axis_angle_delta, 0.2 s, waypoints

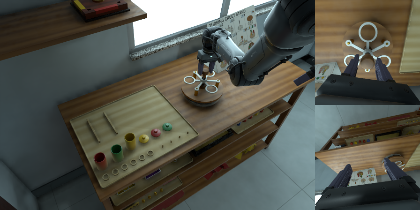R 287 -158 272, 40 14 -91, -34 94 0, 94. L 552 177 159, 0 0 -100, -8 100 0, 48. Base. Camera -324 625 923, 67 -15 -73, -22 -98 0

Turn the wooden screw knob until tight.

right position: 0.1 0.0 -0.1; rotation: -0.24 0.75 -0.61 0.5
left position: 0.0 0.0 0.0; rotation: -0.02 0.00 1.00 5.3; gripper: 3.2
base: 0.0 0.0 0.0
